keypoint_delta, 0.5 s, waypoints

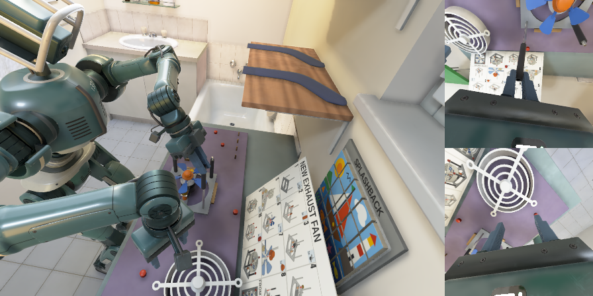R -82 493 203, -1 100 0, -69 0 -72, 63. L -20 441 412, 49 85 -21, 40 0 92, 13. Base. Camera 675, 5 66 75, 100 -7 0

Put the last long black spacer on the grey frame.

R500500500 L502508502494501488505501512 B500500500
